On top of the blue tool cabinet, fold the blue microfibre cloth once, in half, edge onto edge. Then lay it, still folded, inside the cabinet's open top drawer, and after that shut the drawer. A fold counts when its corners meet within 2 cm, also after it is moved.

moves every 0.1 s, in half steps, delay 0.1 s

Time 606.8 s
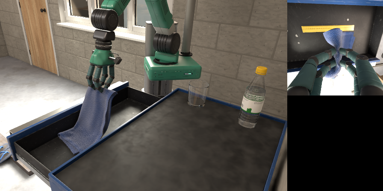C527 R463589445490599487440484422003t518497646i518516646m482517645r482498645e506487506

R461434448492500506500
R459440446493500505500
R457442442493500505500i500459474
R456444441492500506500
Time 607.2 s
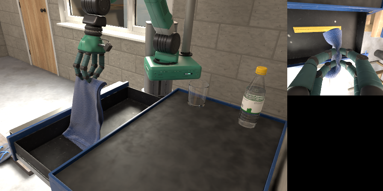C527 R455575434487597482441478423003t518497646i518516646m482517645r482498645e504489504

R456444441492500506500
R456444441492500506500
R454450440492500506500
R451458437492500506500
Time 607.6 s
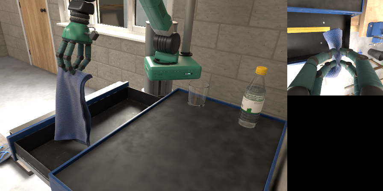C527 R446563422483596477441472424003t518497646i518516646m482517645r482499645e500495498

R454468440493500505500
R462478449493500505500
R476486466
R489492485
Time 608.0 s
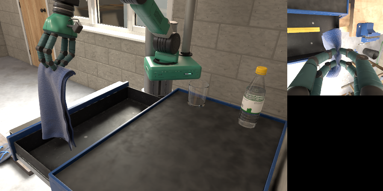C527 R436556410480594473442467425003t518497646i518516646m482517645r482499645e492507488

hold
R500498500499500502500
R500498500
hold
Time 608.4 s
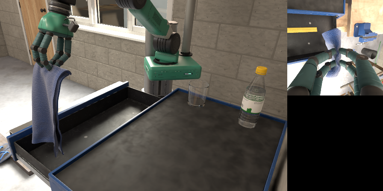C527 R435555408479594473443466426003t518497646i518516646m482517645r482499645e491510486

hold
hold
hold
hold
